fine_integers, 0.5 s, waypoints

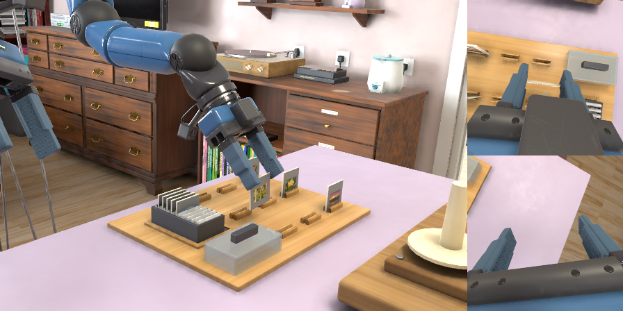R 585 -229 207, 59 2 -81, 44 -85 30, 94. L 670 129 100, 65 1 -76, -8 -99 -8, 49. Camera 1096 -548 378, -56 78 -30, 81 59 4
58529,-22898,20707,27364,7910,8943,9400,66961,12892,9976,-28970,1568,-10707,4928

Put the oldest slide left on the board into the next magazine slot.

58540,-22854,20713,27361,7913,8943,9400,60991,4488,11174,-28183,1923,-10548,4540
